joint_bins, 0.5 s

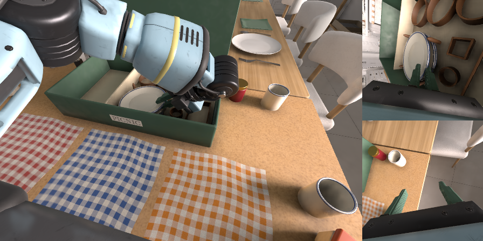R joints 138 65 -78 96 -86 86 8, 591 -376 199, 39 18 -90, 42 -91 0, 81. L joints 146 4 -123 85 -89 107 68, 560 160 61, 11 76 -64, 0 -64 -77, 12. Torso joints 245. Base. Head 14 50. Camera 237 19 389, 62 16 -77, 24 -97 0

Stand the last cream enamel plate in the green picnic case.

128 128 128 128 128 128 128 188 128 128 128 128 128 128 128 42 128 128 128 128 128 128
